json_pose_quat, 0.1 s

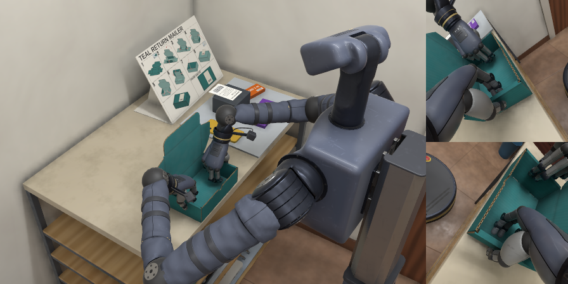R 470 -96 840, 3 -27 -96, -9 96 -28, 27, tips 15 24 124, 23 64 123, 6 67 124, -10 41 65, -22 40 59. L 454 105 871, 0 -7 -100, -8 99 -7, 10, tips 17 -34 124, 24 -59 125, 8 -60 124, -10 -43 56, -22 -42 51. Base. Camera -254 873 1980, 48 -61 -64, -78 -62 0
{"right": {"position": [0.470, -0.096, 0.840], "rotation": [0.010, -0.049, 0.989, -0.139], "gripper": 0.027, "thumb": [0.015, 0.024, 0.124], "index": [0.023, 0.064, 0.123], "middle": [0.006, 0.067, 0.124], "ring": [-0.010, 0.041, 0.065], "little": [-0.022, 0.040, 0.059]}, "left": {"position": [0.454, 0.105, 0.871], "rotation": [0.000, -0.041, 0.999, -0.036], "gripper": 0.010, "thumb": [0.017, -0.034, 0.124], "index": [0.024, -0.059, 0.125], "middle": [0.008, -0.060, 0.124], "ring": [-0.010, -0.043, 0.056], "little": [-0.022, -0.042, 0.051]}, "base": [0.000, 0.000, 0.000]}

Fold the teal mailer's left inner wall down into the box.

{"right": {"position": [0.470, -0.099, 0.831], "rotation": [0.007, -0.049, 0.988, -0.146], "gripper": 0.031, "thumb": [0.015, 0.025, 0.124], "index": [0.024, 0.070, 0.125], "middle": [0.006, 0.069, 0.125], "little": [-0.021, 0.040, 0.059]}, "left": {"position": [0.455, 0.107, 0.871], "rotation": [0.002, -0.041, 0.996, -0.075], "gripper": 0.000, "thumb": [0.018, -0.068, 0.107], "index": [0.020, -0.040, 0.117], "middle": [0.006, -0.044, 0.116]}}
